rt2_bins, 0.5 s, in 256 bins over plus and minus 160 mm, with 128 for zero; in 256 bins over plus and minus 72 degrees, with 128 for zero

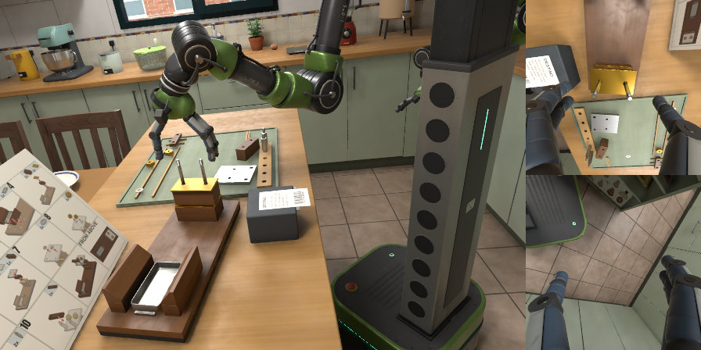R 150 -223 856, 42 -2 -91, 91 -4 42, 126, tips 0 -75 146, 12 74 147, -12 74 147. L 153 688 1060, 0 -1 -100, 77 64 -1, 113, tips 0 66 145, 12 -65 146, -12 -65 146. Base. Camera -565 978 1386, 73 -50 -47, -61 -78 -11

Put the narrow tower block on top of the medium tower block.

0 128 128 128 128 128 128 0 128 128 128 128 128 128 128 128 128 198 70 131 129 128 79 26 128 128 128 128 128 128 128 128 128 128 128 128
